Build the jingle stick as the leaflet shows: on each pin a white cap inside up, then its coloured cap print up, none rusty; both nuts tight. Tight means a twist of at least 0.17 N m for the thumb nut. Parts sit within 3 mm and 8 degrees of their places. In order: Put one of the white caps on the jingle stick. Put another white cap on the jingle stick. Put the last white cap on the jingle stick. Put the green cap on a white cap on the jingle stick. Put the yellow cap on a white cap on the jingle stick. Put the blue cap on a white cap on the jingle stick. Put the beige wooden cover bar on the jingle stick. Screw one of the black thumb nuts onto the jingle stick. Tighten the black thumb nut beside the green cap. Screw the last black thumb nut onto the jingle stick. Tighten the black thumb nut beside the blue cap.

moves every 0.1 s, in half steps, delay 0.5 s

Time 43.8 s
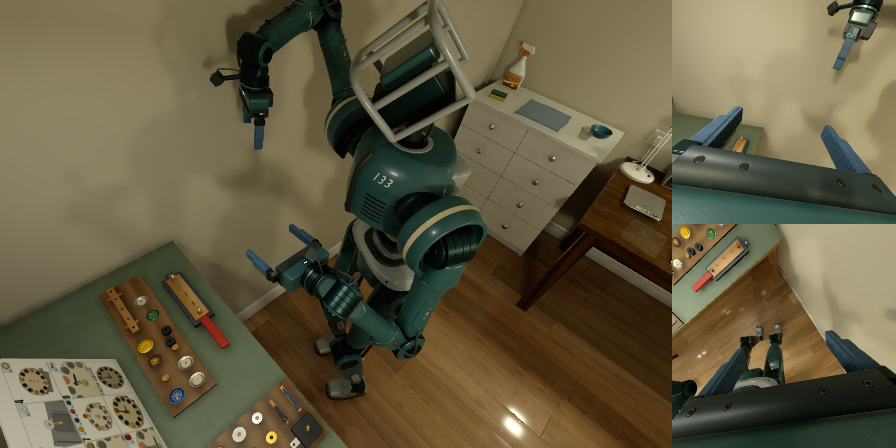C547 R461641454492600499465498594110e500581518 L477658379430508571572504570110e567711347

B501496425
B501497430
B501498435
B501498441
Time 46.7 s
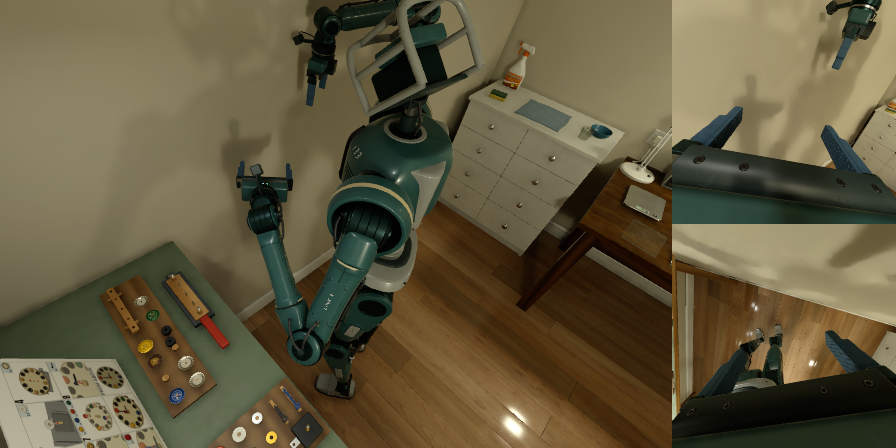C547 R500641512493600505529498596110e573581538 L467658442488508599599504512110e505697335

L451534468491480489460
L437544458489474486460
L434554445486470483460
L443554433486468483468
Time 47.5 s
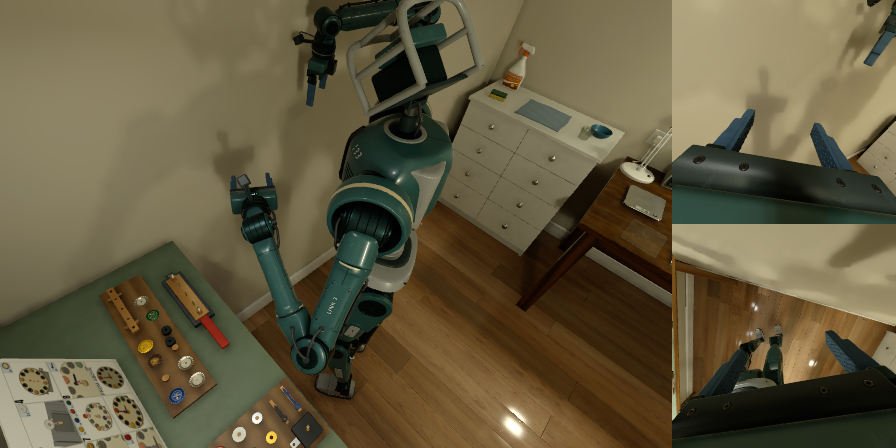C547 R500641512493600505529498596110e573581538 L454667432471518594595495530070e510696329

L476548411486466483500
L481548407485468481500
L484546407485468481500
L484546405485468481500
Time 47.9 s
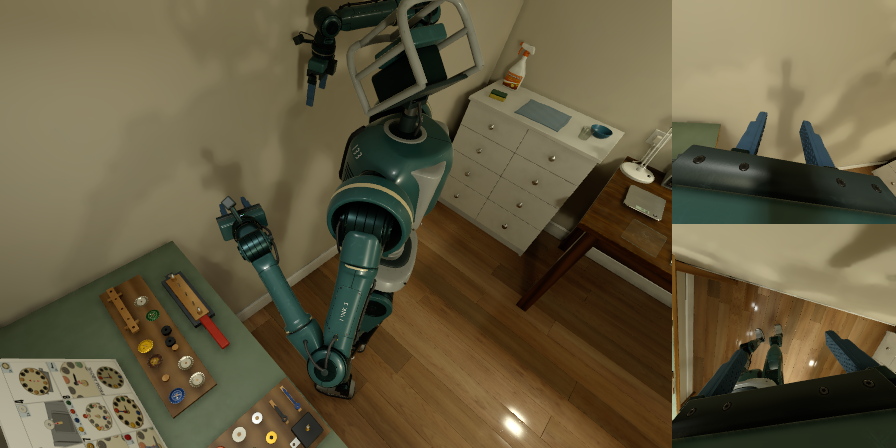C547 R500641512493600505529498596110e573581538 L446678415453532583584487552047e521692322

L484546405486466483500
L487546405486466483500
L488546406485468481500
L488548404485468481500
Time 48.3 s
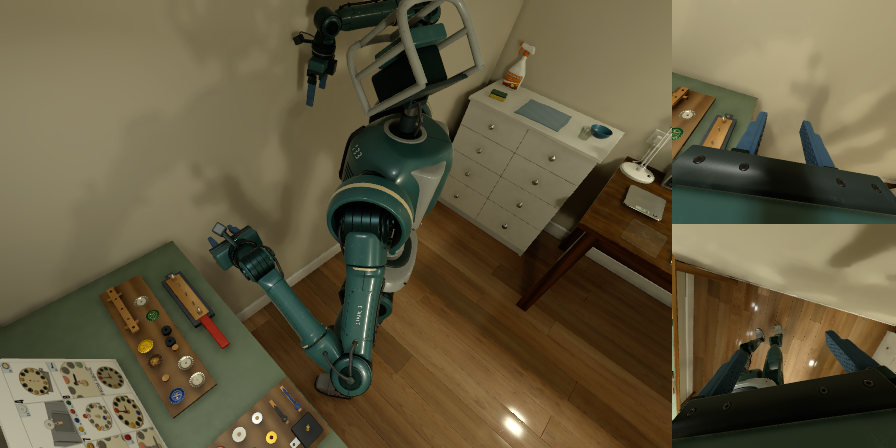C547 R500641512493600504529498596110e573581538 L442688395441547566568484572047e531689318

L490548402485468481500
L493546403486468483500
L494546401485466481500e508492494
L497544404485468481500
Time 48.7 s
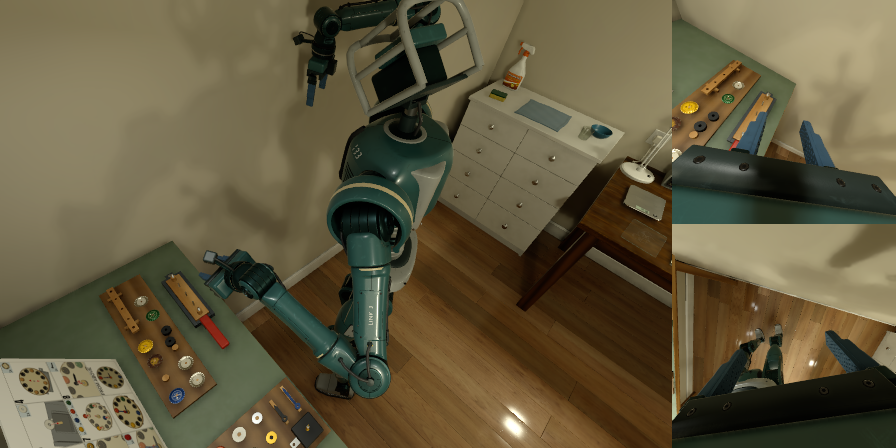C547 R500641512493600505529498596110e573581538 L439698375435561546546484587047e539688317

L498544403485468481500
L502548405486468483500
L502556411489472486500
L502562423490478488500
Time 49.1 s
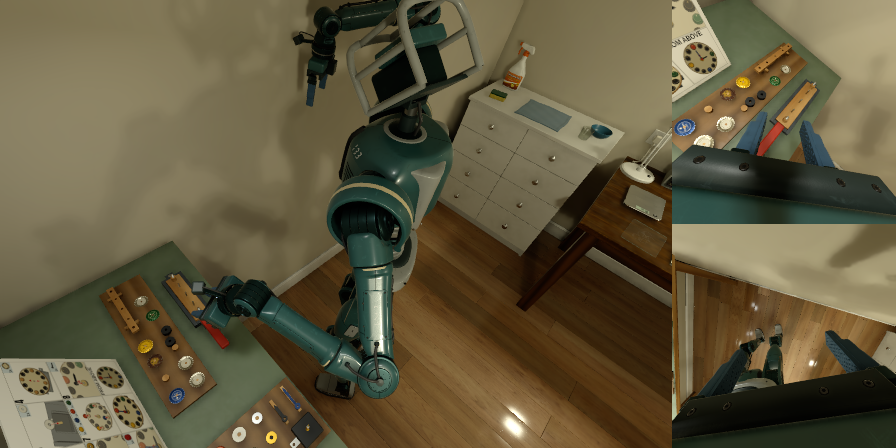C547 R500641512493600505529498596110e573581538 L438708354436573523523489597047e542687317

L500558453494488492500
L500546482
L500528497
hold
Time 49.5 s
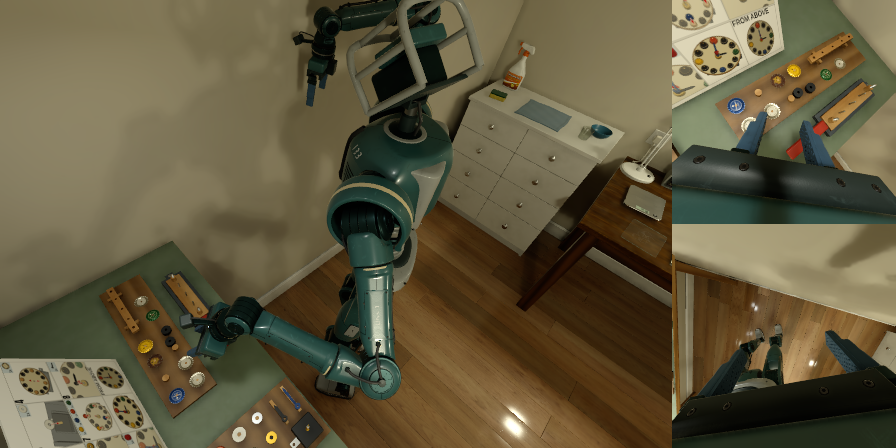C547 R500641512493600505529498596110e573581538 L438718334442582503500497600047e542687316

L500502500
hold
hold
L496508495500498500496
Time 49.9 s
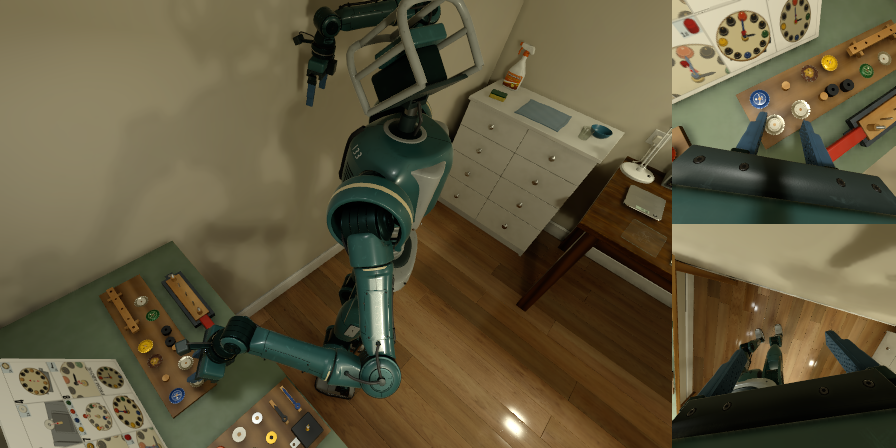C547 R500641512493600505529498596110e573581538 L438729328445584497495500600047e543688318

L495520491
L493530488
L493536488
L496534493
L500526497
L500516500
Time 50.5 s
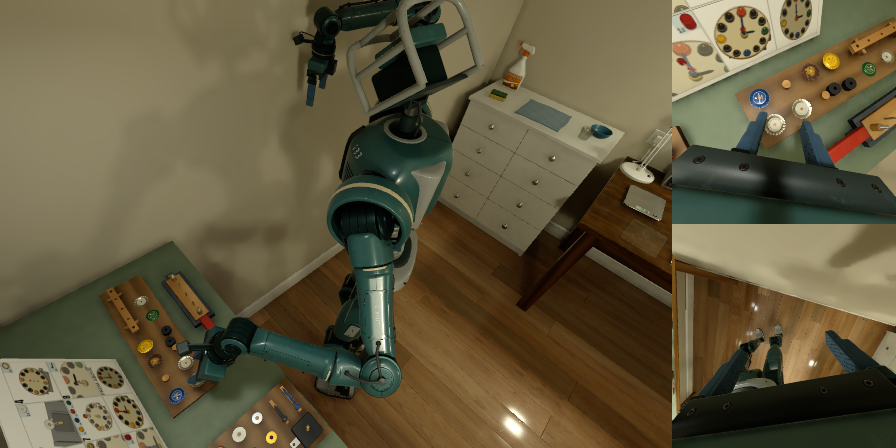C547 R500641512493600505529498596110e573581538 L438730327445584497494500600043e542689318

L500508500
L499504498
hold
L500500500
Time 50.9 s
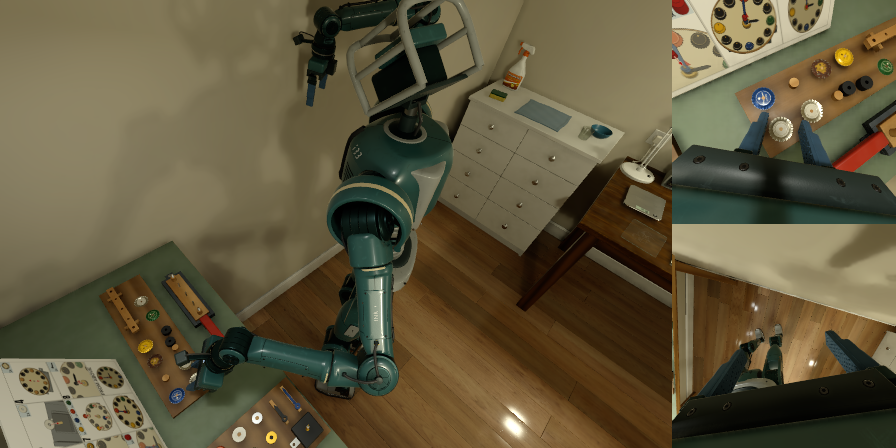C547 R500641512493600505529498596110e573581538 L437737325445584497494500600043e542690320

L500498500500500500488
hold
hold
hold
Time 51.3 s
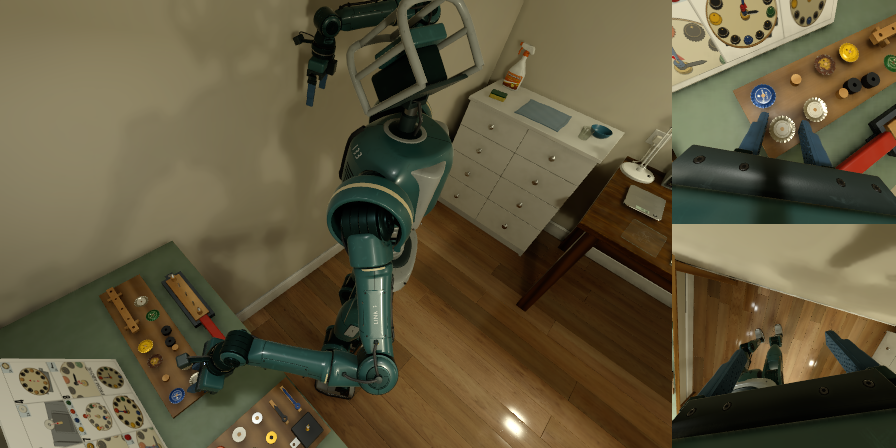C547 R500641512493600505529498596110e573581538 L437739325445584497494500600043e542690320

hold
L500500500500500500495
hold
hold
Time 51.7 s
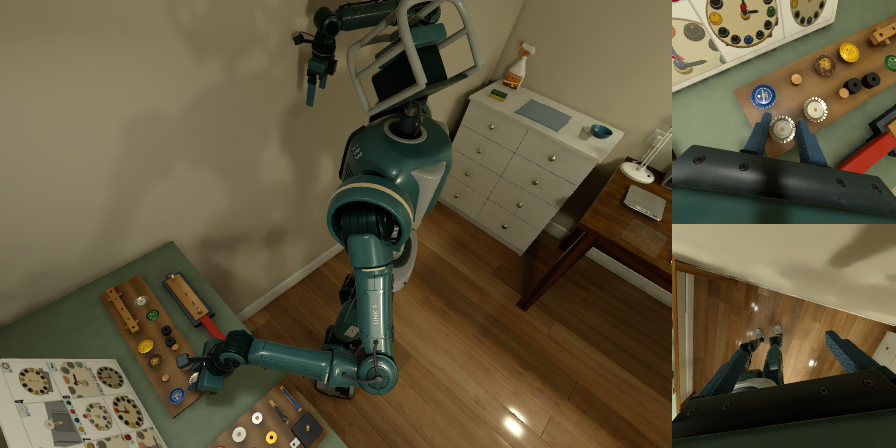C547 R500641512493600505529498596110e573581538 L437739325445584497494500600035e542690320

L500484500
L501466502500502500500
L499442508500504500500
L495428519500508500500
L487436547500514500500
L478454575500520500500
L474478591500520500500
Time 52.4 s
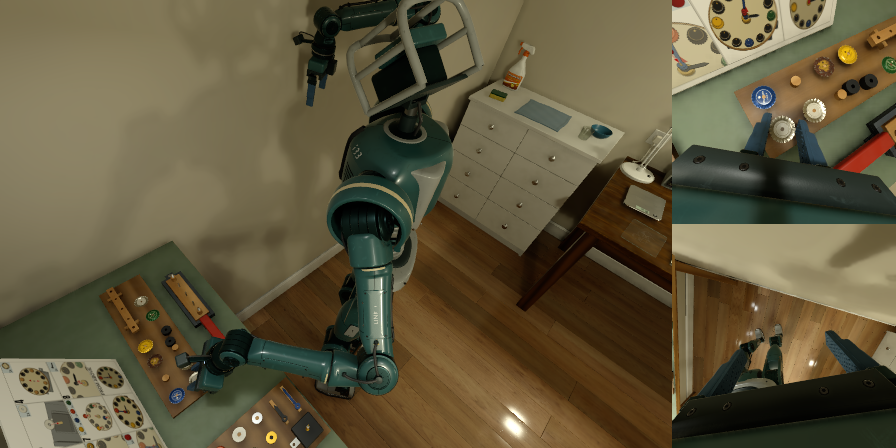C547 R500641512493600505529498596110e573581538 L437735325445584497494500600035e542689319

L472492598500520500500
L472500601500522500500
L473500600502522499500
L472500598503520500500
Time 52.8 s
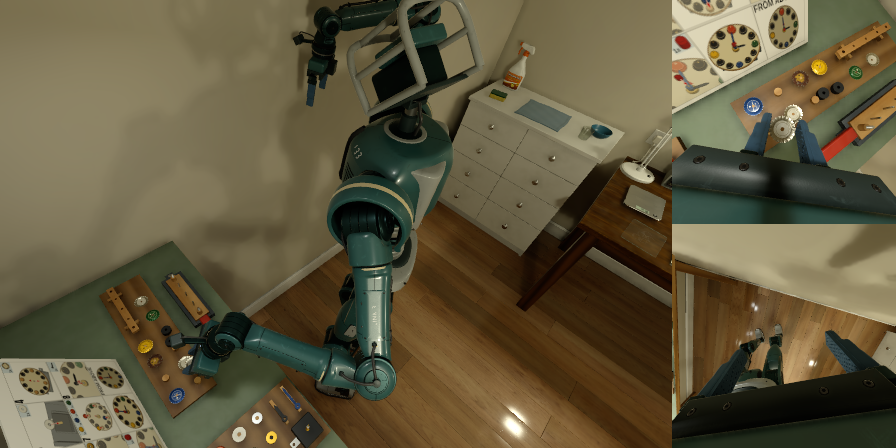C547 R500641512493600505529498596110e573581538 L434722334445584502504500600035e537687315

L472502598501520502500
L474514591500520500500
L477524579500518500500
L487534550503512500500
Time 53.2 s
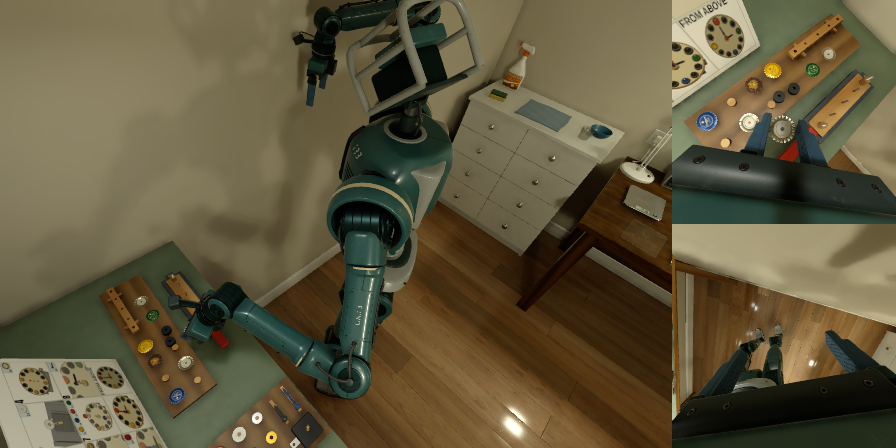C547 R500641512493600505529497596110e573581538 L428722355446584510519500598035e524689317

L495534519
L500524503
L500510500
hold
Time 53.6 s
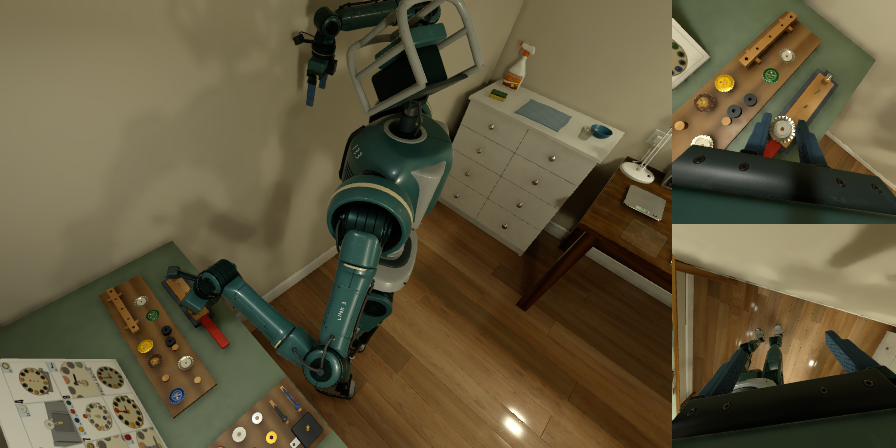C547 R500641512493600505529497596110e573581538 L423723373448584516531501595035e515692323

hold
hold
L502502499
L500506500
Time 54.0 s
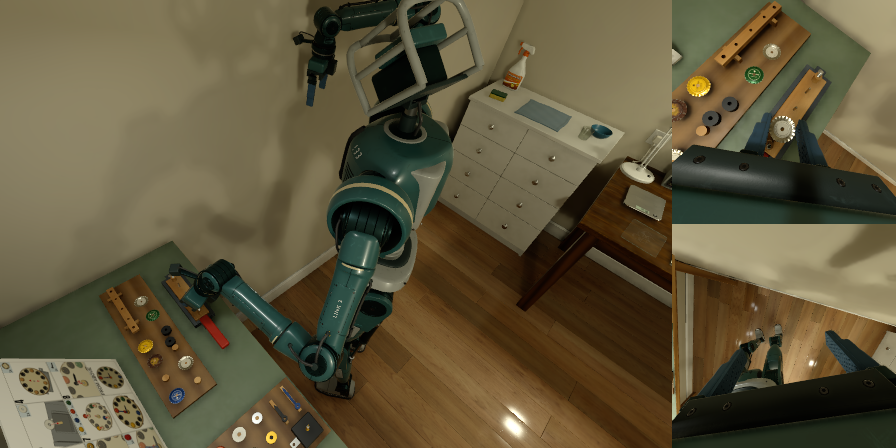C547 R500641512493600505529498596110e573581538 L422729377448584519535500594035e513694327

L498508501
L498510501
L498510501
L500510500
L500508500
L500510500
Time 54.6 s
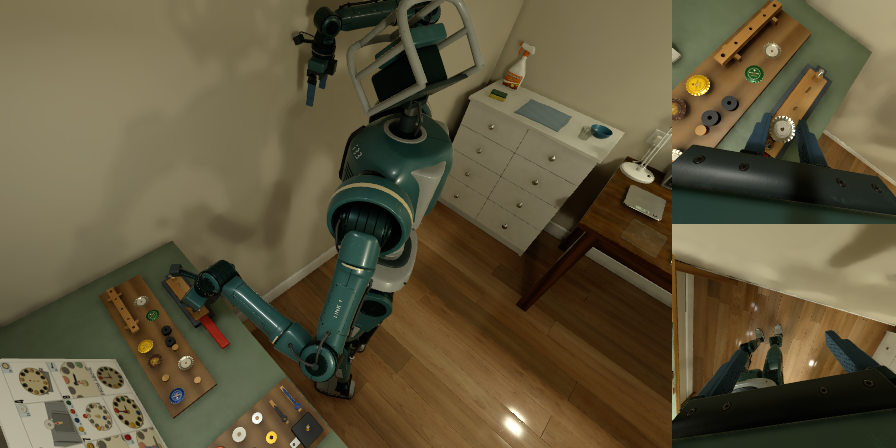C547 R500641512493600505529498596110e573581538 L422730377449584519534500594035e513695327

L500512500
L500512500
L500512500
L500512500
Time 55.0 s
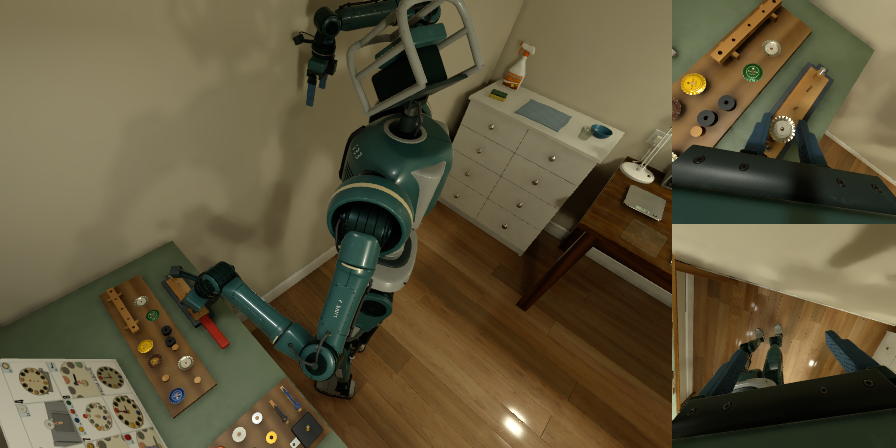C547 R500641512493600505529498596110e573581538 L422732377449584519534500594035e514695327

L500512500
L500510500500500500510
L500508500500500500511
hold
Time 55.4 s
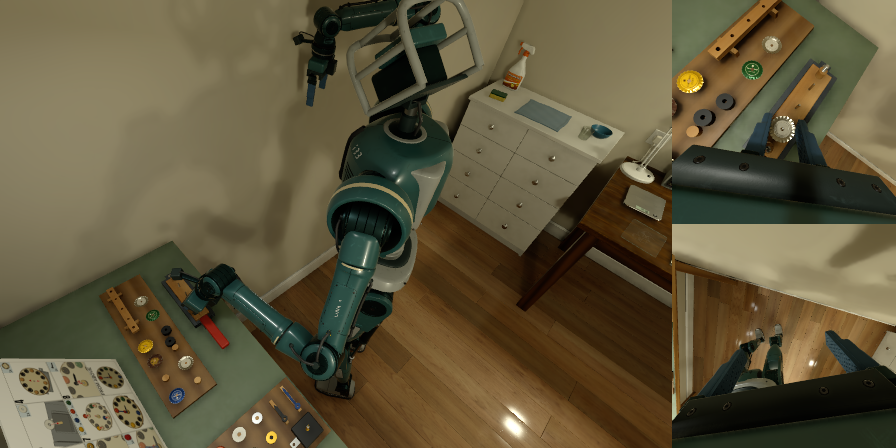C547 R500641512493600505529498596110e573581538 L421734377448584519534500594034e514696328

hold
hold
hold
L500480500
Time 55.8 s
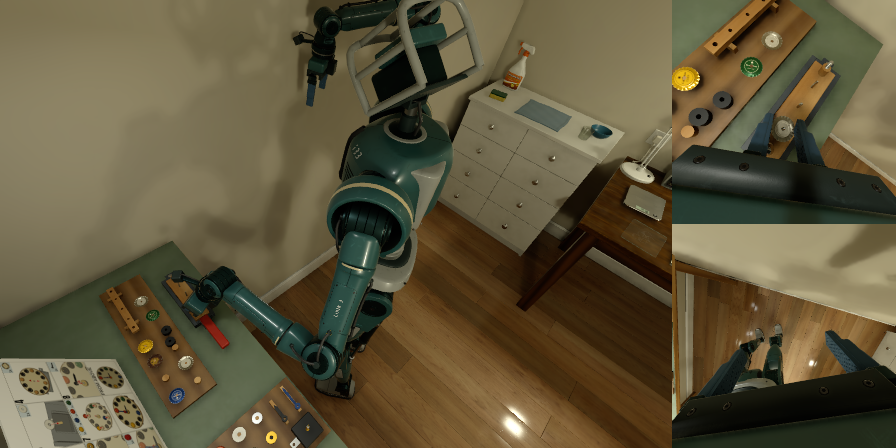C547 R500641512493600505529498596110e573581538 L422737377449584519534500594039e515696328

L500460497498498501506
L502440475498492501500
L508438447500484500500
L512458417500480500500
L514486398500476500500
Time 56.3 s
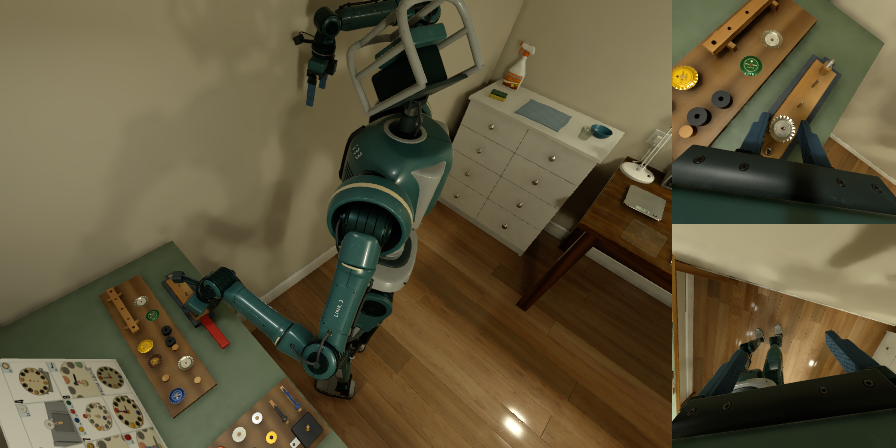C547 R500641512493600505529498596110e573581538 L422736377449584519534500594041e514696328

L513502386500476500500
L513508386500476500500e553486477
L513522393500476503500e554494490
L512536407500476503500e544500497
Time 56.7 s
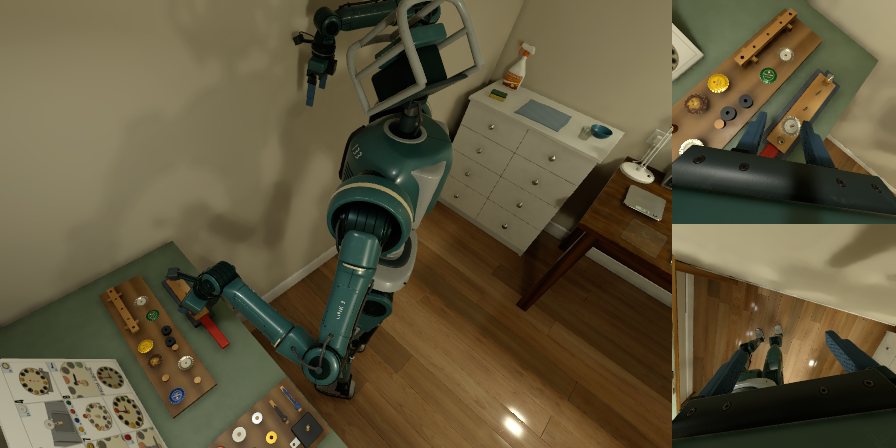C547 R500641512493600505529498596110e573581538 L423724367446583514525500597047e517691322

L507544440500484500500e528506506
L502542475500492500500
L502528496
L500512500
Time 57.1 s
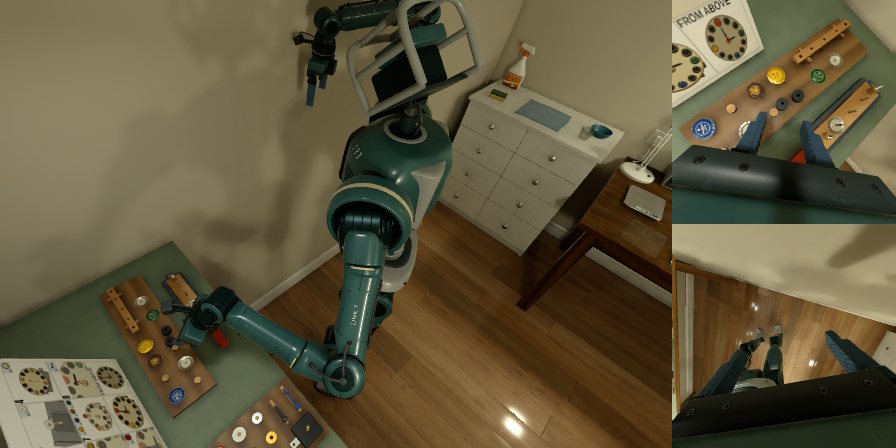C547 R500641512493600505529498596110e573581538 L426726344444583505508500600047e528688316

hold
hold
hold
L500506500500500500496
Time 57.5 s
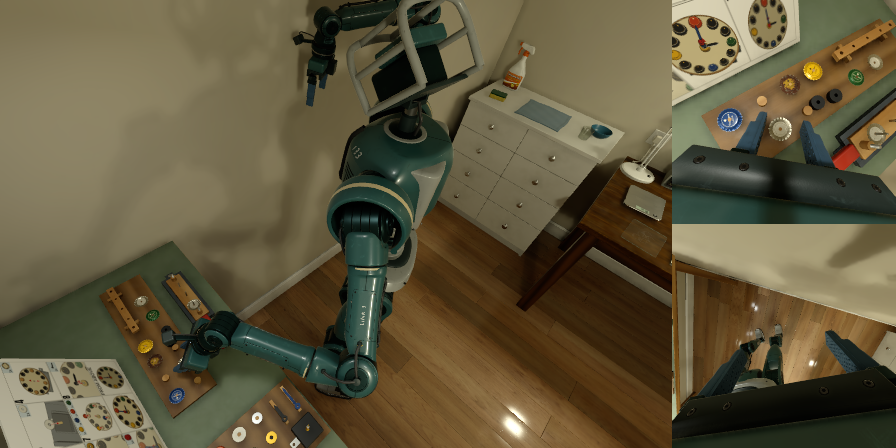C547 R500641512493600505529498596110e573581538 L427734336444583500500500600047e532689318

L500514500
L500518500
L499518498
L500512500
L500506500
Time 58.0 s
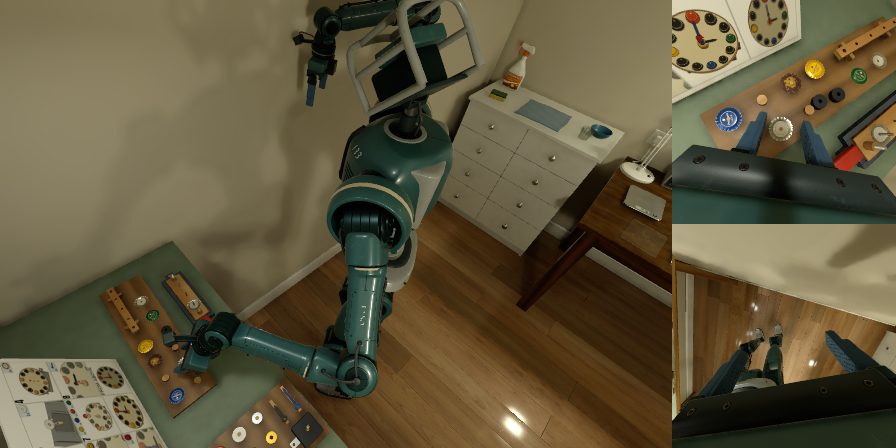C547 R500641512493600505529498596110e573581538 L427735336444583500500500600046e532690318

hold
L500502500
L500500500500500500488
L500500500
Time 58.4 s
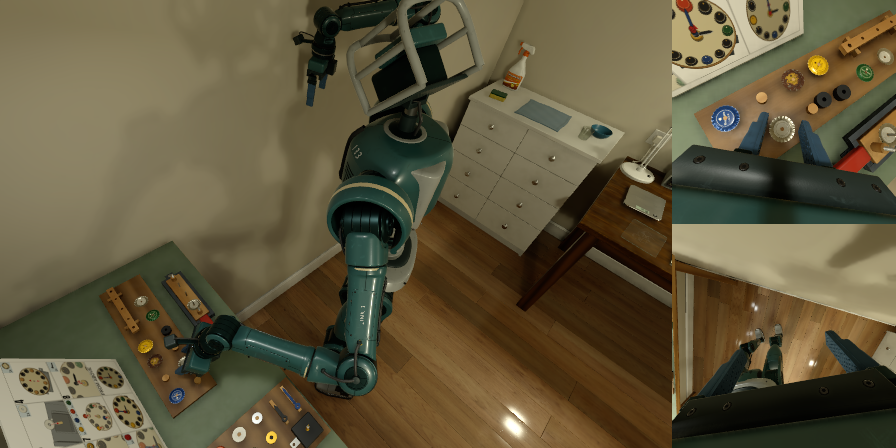C547 R500641512493600505529498596110e573581538 L427738336444583500500500600043e532691319

hold
hold
hold
L500500500500500500496
hold
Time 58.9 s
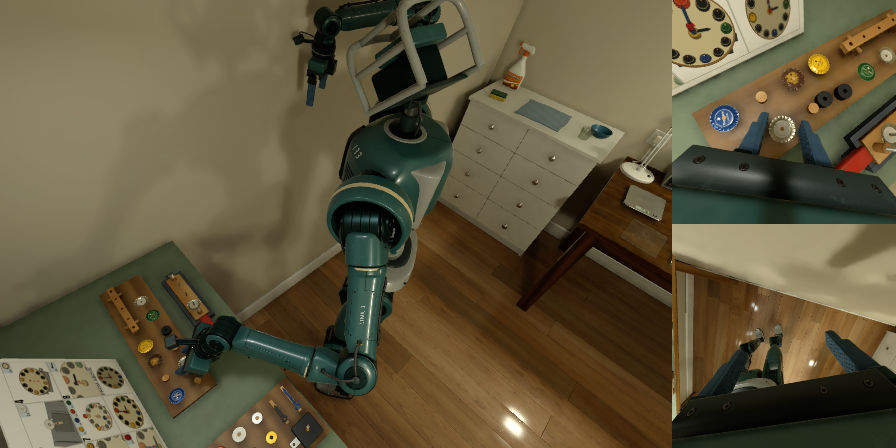C547 R500641512493600505529498596110e573581538 L427739336444583500500500600039e532691319

hold
L500482500
L500460503
L497436515499506498500
L492428535499512498500
L484444565500516500500
L477470592500518500500
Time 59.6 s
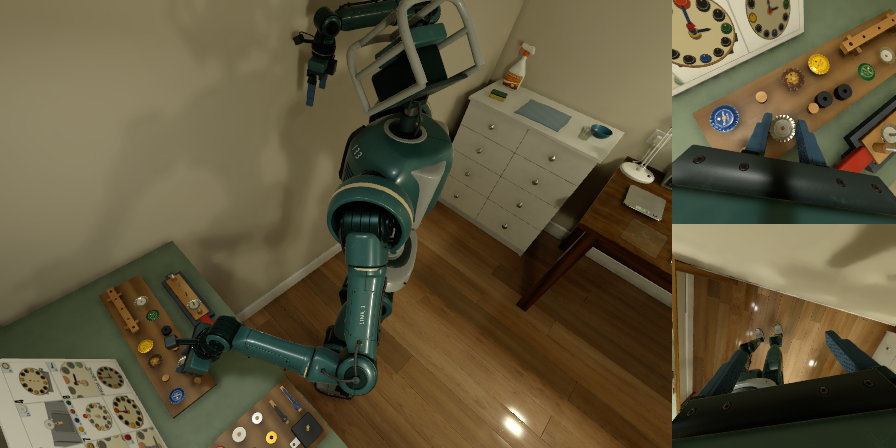C547 R500641512493600505529498596110e573581538 L427739336444583500500500600034e532690319

L473488605500520500500
L472496608500520500500
L472500608503522500500
L474504607503522500500
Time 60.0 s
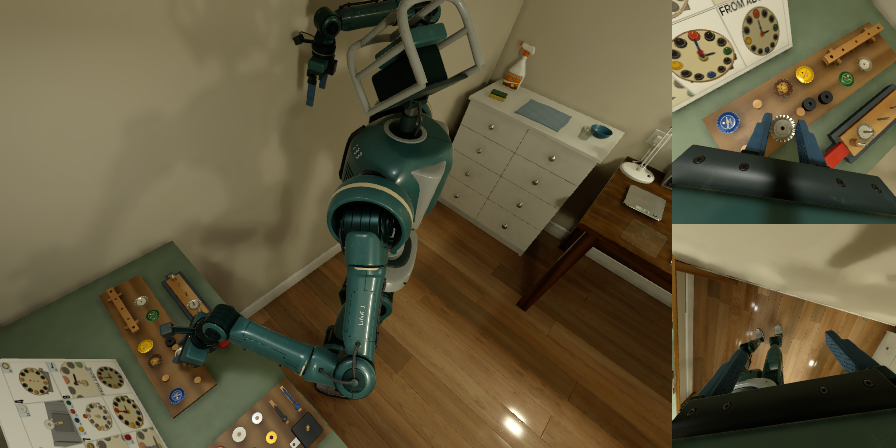C547 R500641512493600505529498596110e573581538 L426725341444583503505500600034e527687316

L473512602501520502500
L476522590500518500500
L486532558500512500500
L495536525
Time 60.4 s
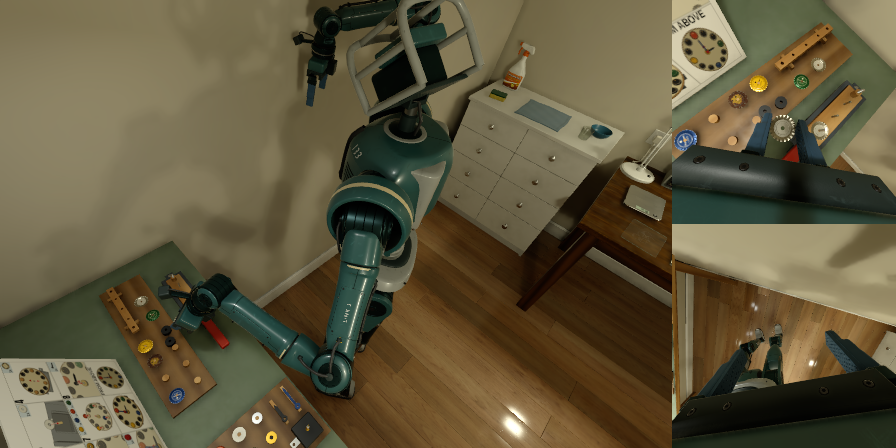C547 R500641512493600505529497596110e573581538 L420723363445583510519501598034e514691322

L499526506
hold
hold
hold
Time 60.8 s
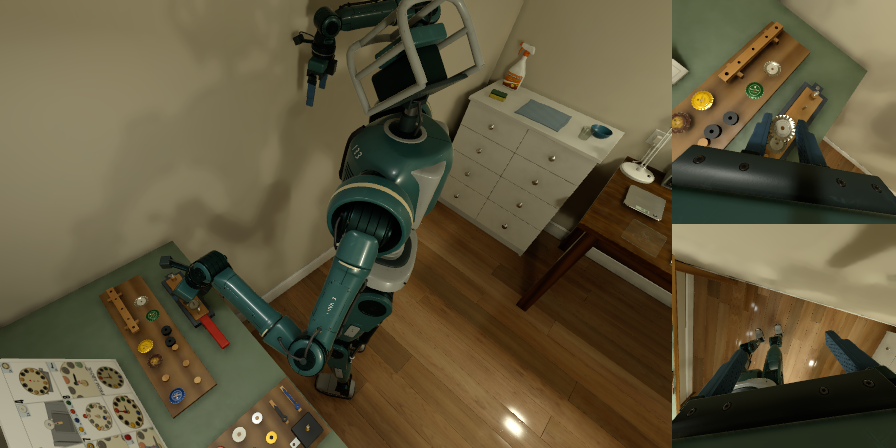C547 R500641512493600505529497596110e573581538 L414726383447583518533500594034e505695332

hold
hold
hold
L502504499
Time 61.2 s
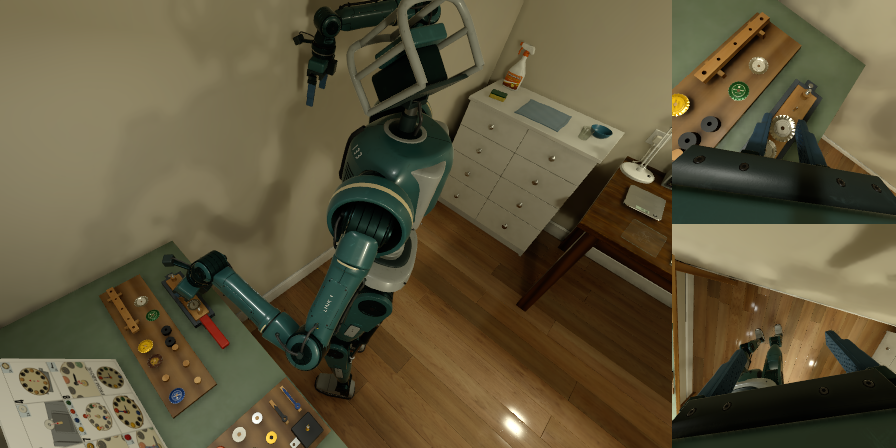C547 R500641512493600505529498596110e573581538 L414731385447583519534500594034e506696333

L500508497
L500510497
L502508499
L501508502
L500510500
L500512500
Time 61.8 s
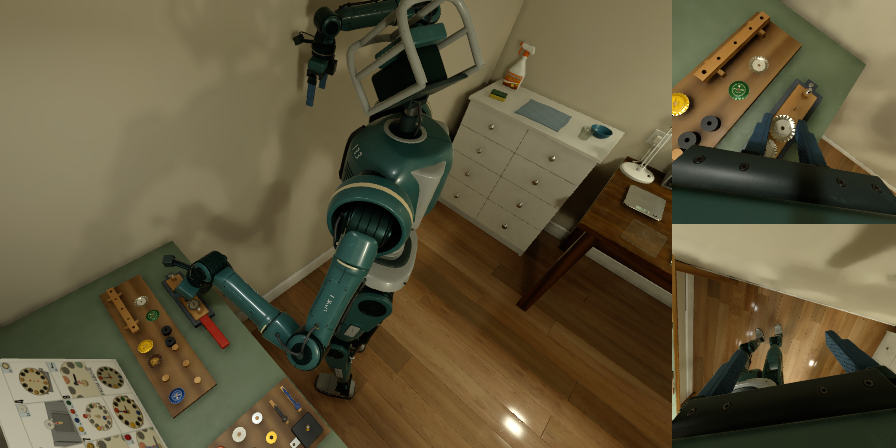C547 R500641512493600505529498596110e573581538 L414731384447583519534500594034e506696333

L500512500
L500510500
L500512500
L500512500
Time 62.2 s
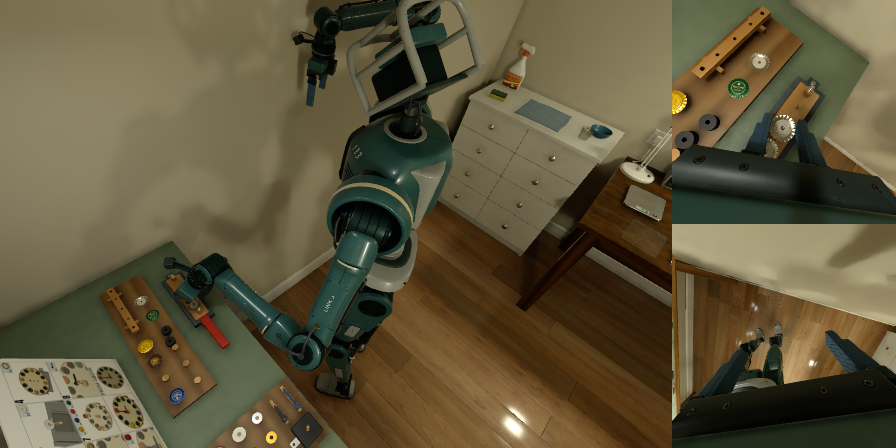C547 R500641512493600505529498596110e573581538 L415733384447583519534500594034e506697333

L500510500500500500510
L500506500500500500507
hold
hold
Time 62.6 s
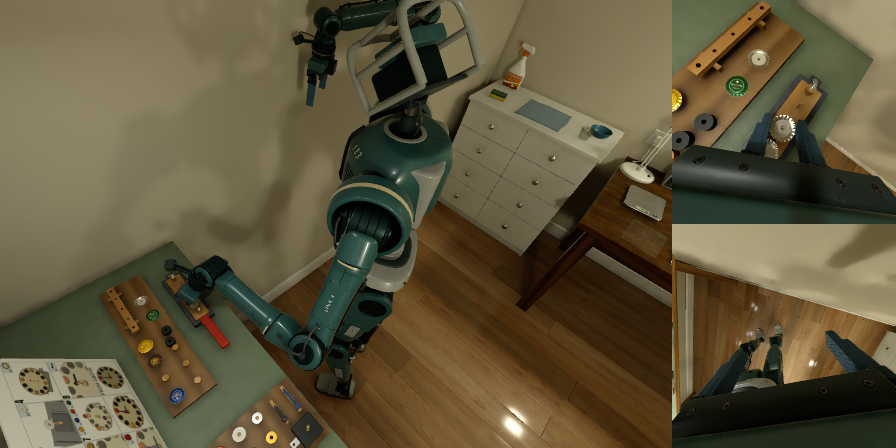C547 R500641512493600505529498596110e573581538 L415736384447583519534500594034e507697333

hold
hold
L500484500
L497466500502500499506
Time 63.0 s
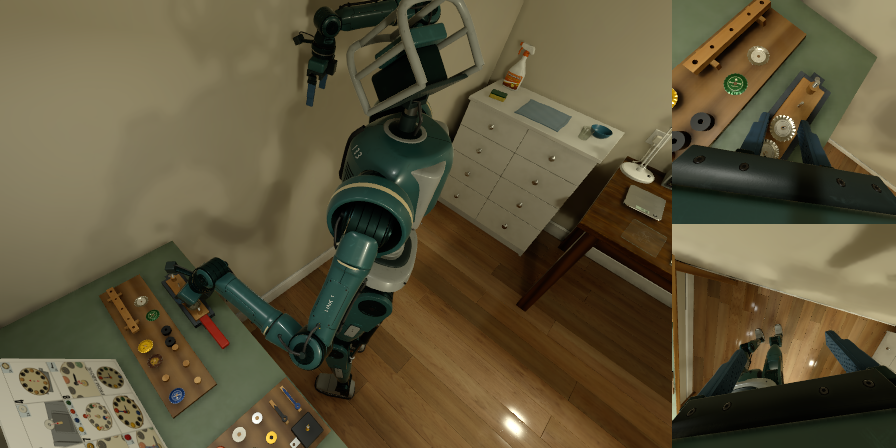C547 R500641512493600505529498596110e573581538 L415737384447583519534500594041e507697333

L485446497499494496500
L468440493497488490500e451492522
L440454490497482487500
L416482486497478484500
L405502485496478483500e410468548
L406510484497480484500e409454544
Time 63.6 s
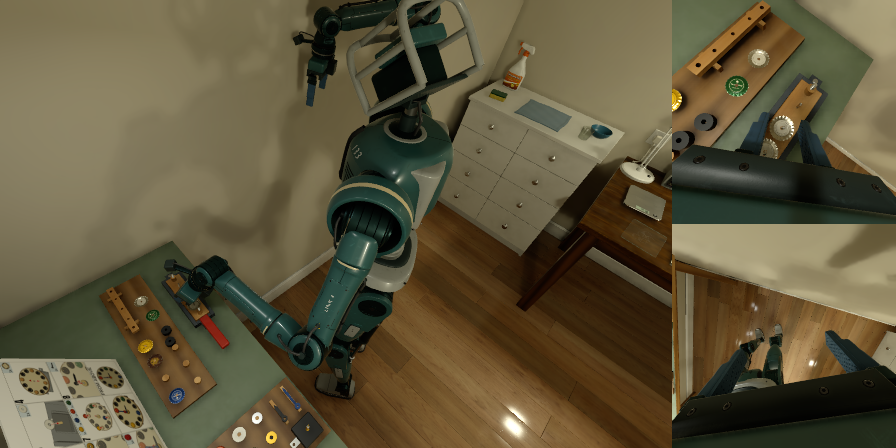C547 R500641512493600505529498596110e573581538 L414733384448583519534500594047e505696333

L418526485496480485500e421450539
L430540487497482487500e432452540
L458544493498488491500e459468526
L483538496499494496500e483486511
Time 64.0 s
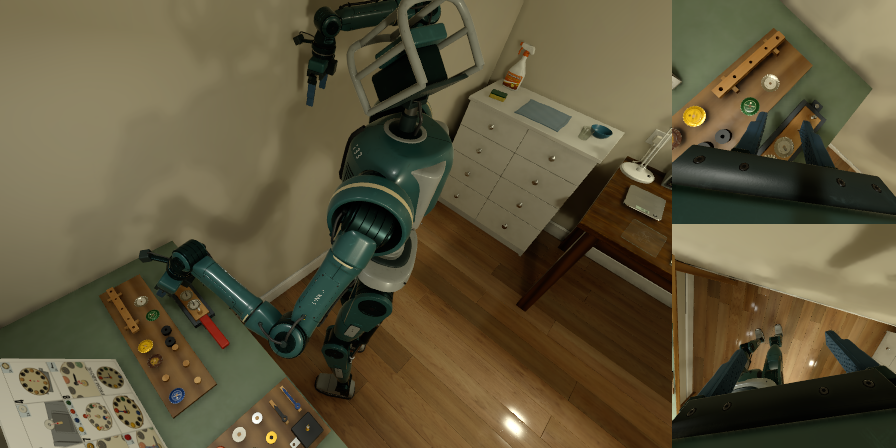C547 R500641512493600505529498596110e573581538 L400725382455588510520499598047e488692343

L499526498
hold
L500504500
hold
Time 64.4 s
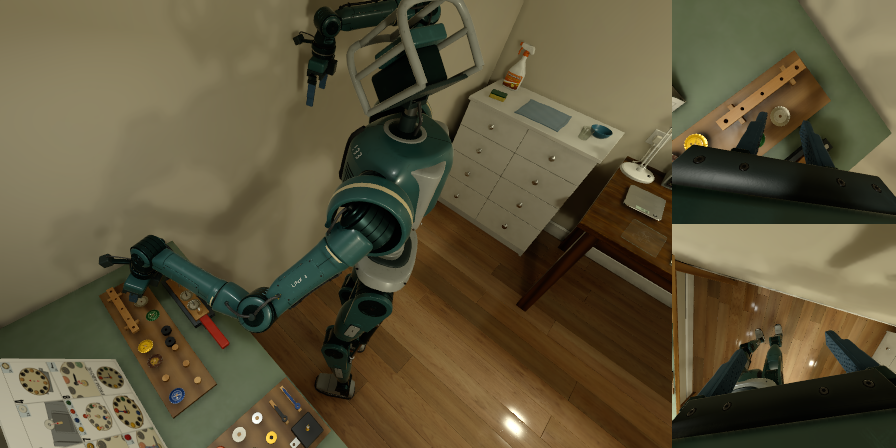C547 R500641512493600505529497596110e573581538 L384731379464593503507500600047e474683350

hold
hold
L500510503500500500497
L500520503
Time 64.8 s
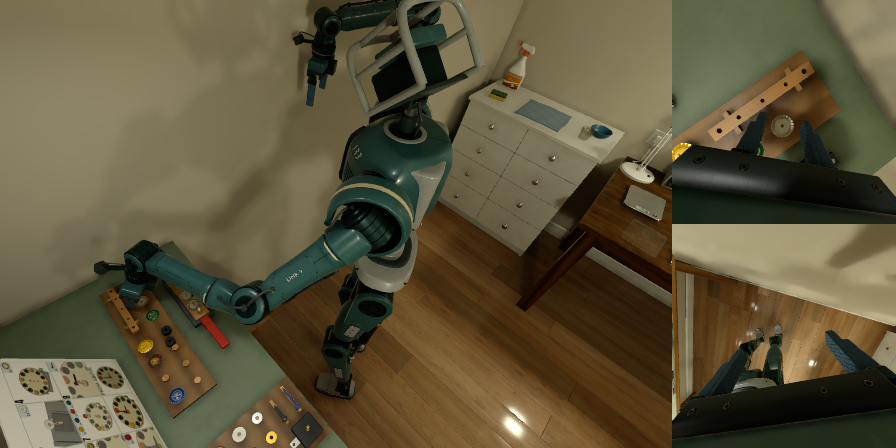C547 R500641512493600505529498596110e573581538 L383735379465594502506500600047e473682351

L500524503500500500497
L500522500
L500516500
L500508500
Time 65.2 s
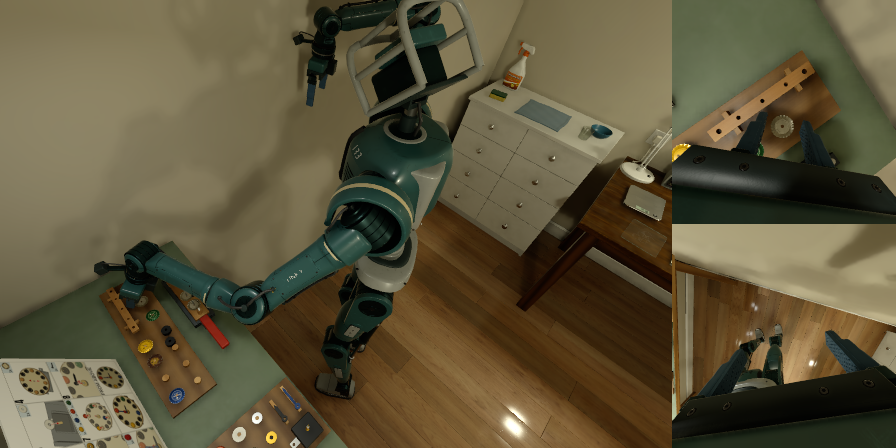C547 R500641512493600505529498596110e573581538 L383736379465594502506500600044e473683351

hold
hold
L500502497500500500497
hold
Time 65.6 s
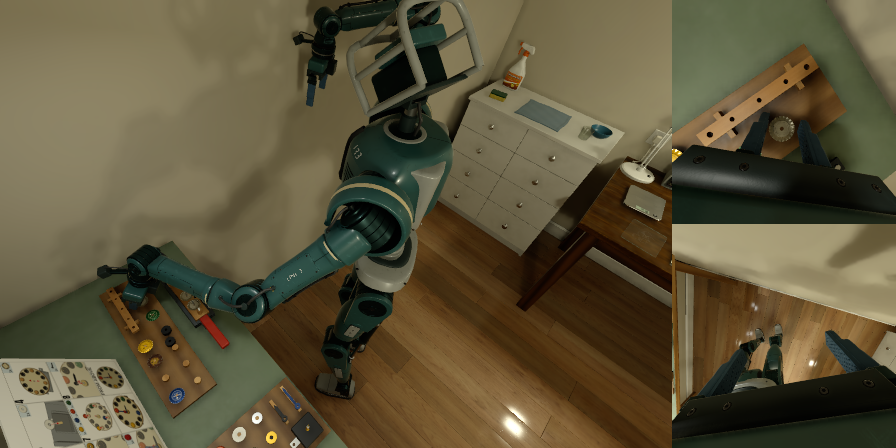C547 R500641512493600505529498596110e573581538 L383741379465594502506500600041e474683353

hold
L500502500500500500497
hold
L501502502500500500497
hold
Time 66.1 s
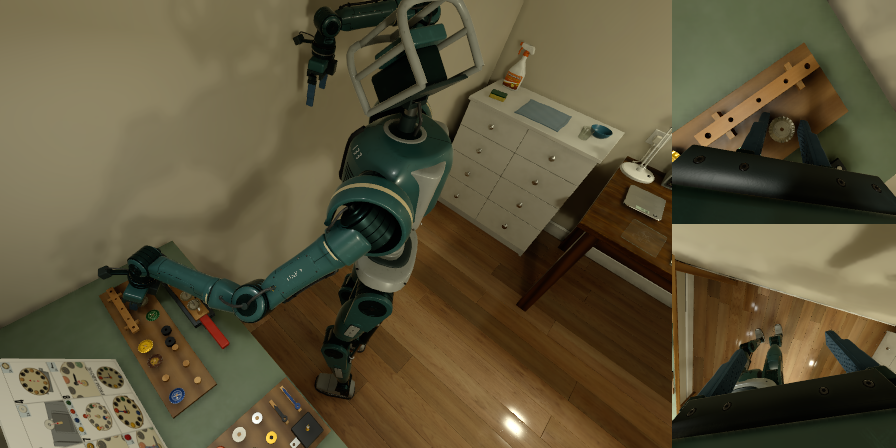C547 R500641512493600505529498596110e573581538 L383741379464593502506500600038e474684352

hold
hold
hold
L500488500
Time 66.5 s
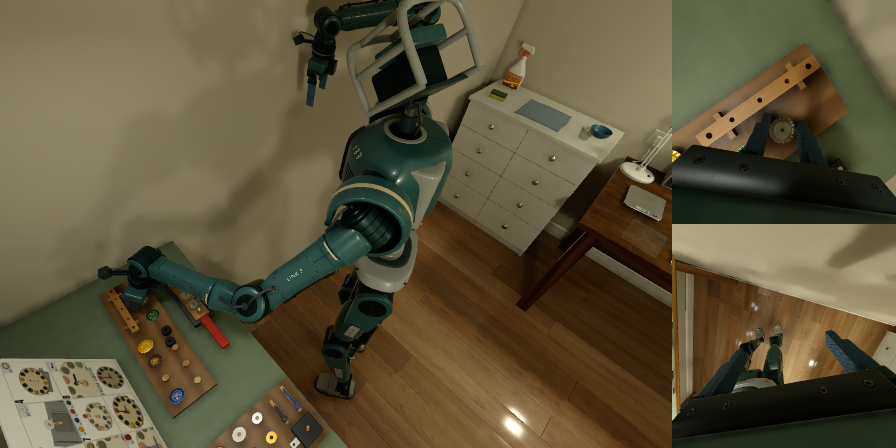C547 R500641512493600505529498596110e573581538 L383741379464593502506500600034e474684352

L501470502
L501444502500506500500
L511430507500512500500
L532432517500518500500
L555446530500520500500
L573470538500522500500
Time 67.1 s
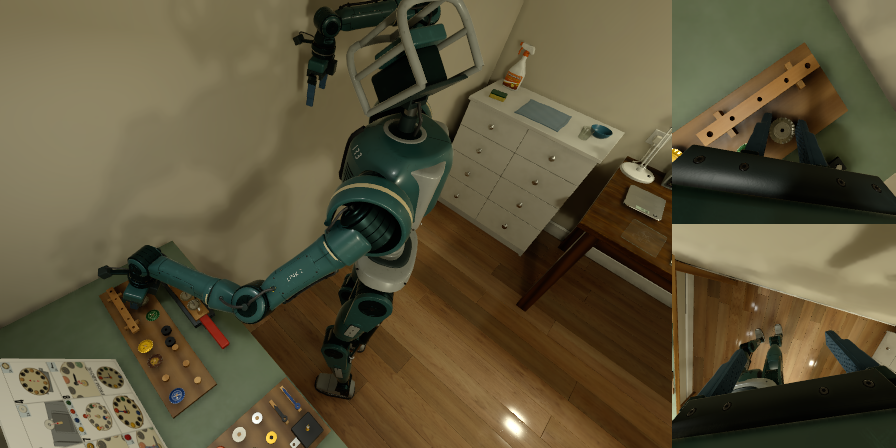C547 R500641512493600505529498596110e573581538 L383738379464593502506500600034e474683351

L581492542502522499500e537522472
L578514542500522497500
L565528535500518500500
L539536522500512500500
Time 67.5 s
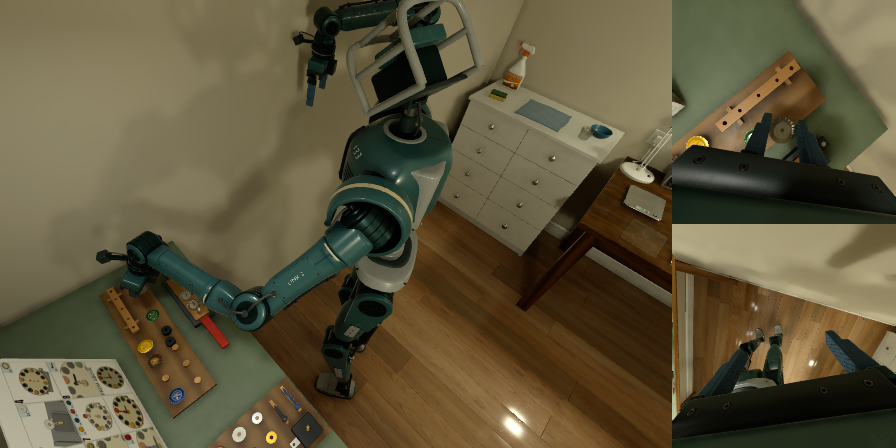C547 R500641512493600505529498596110e573581538 L390725383464593506517500599034e476682344

L515534509502506499500
L503522503
hold
L500502500
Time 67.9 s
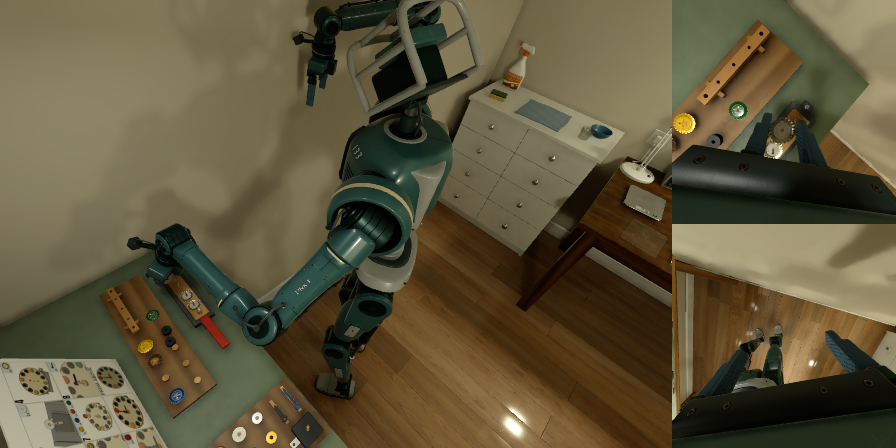C547 R500641512493600505529498596110e573581538 L405726391466593511532500595034e483686339

hold
hold
L500502500
L497506500
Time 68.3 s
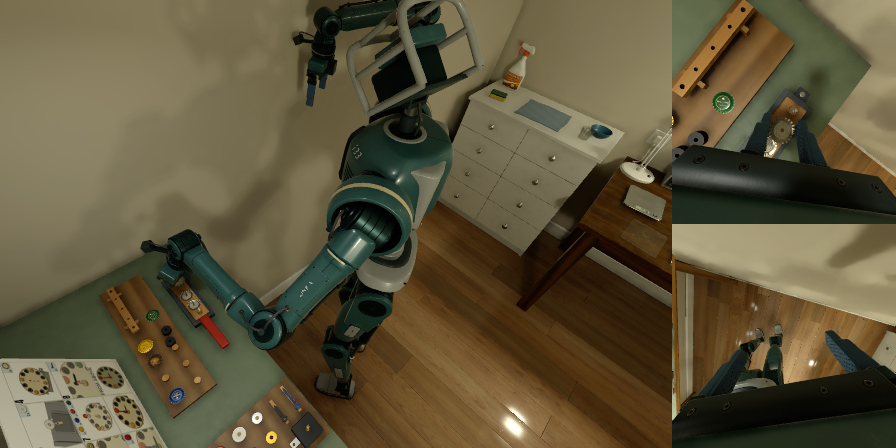C547 R500641512493600505529498596110e573581538 L407731392466593512534500594034e485688339

L497510500
L497510500
L500510500
L500510500
L500510500
L500512500
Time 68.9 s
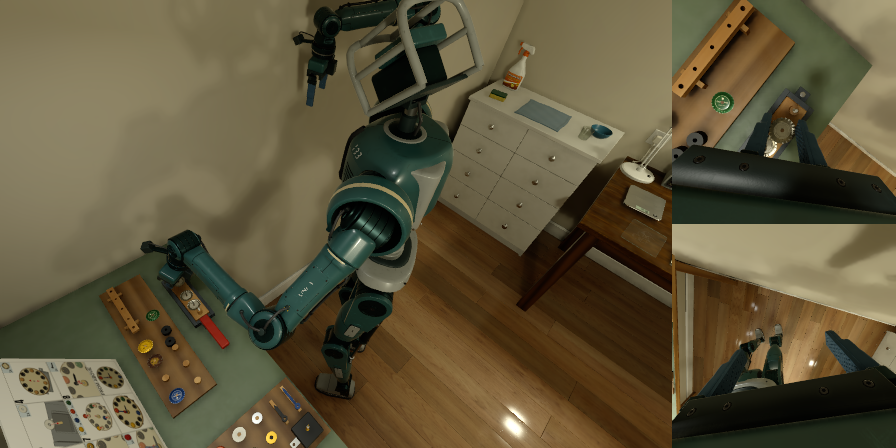C547 R500641512493600505529498596110e573581538 L407732392467593512534500594034e485688339

L500512500
L500512500
L500510500
L500512500500500500507
